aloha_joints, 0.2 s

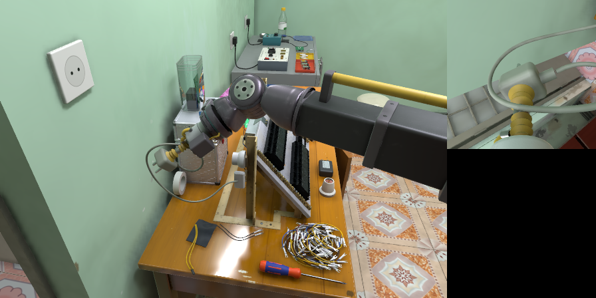R joints -23 93 82 92 43 -55 25, 720 396 1078, 35 75 -56, -8 -57 -81, 0. Torso joints 652. Camera 232 573 1415, 72 -44 -54, -54 -84 -4
[-0.395, 1.624, 0.082, 0.092, 0.753, -0.956, 0.429, 0.00, 0.652]

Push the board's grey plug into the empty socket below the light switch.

[-0.408, 1.652, 0.076, 0.086, 0.798, -0.840, 0.533, 0.00, 0.652]
